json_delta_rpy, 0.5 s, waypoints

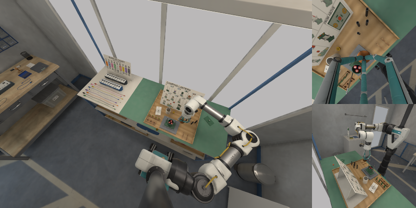R 446 -66 190, 0 0 -100, -99 -17 0, 5, tips 0 -9 199, 8 5 199, -7 4 199. Base. Camera 37 19 1136, 43 20 -88, 42 -91 0

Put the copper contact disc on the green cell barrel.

{"arm": {"position": {"x": -26.1, "y": 79.4, "z": 72.6}, "rotation": {"roll": -0.1, "pitch": 0.2, "yaw": -6.1}, "grip": 0.00, "thumb": {"thumb_x": 0.0, "thumb_y": 6.7, "thumb_z": -2.2}, "index": {"index_x": -10.0, "index_y": -6.0, "index_z": -3.8}, "middle": {"middle_x": 9.9, "middle_y": -5.8, "middle_z": -3.9}}}
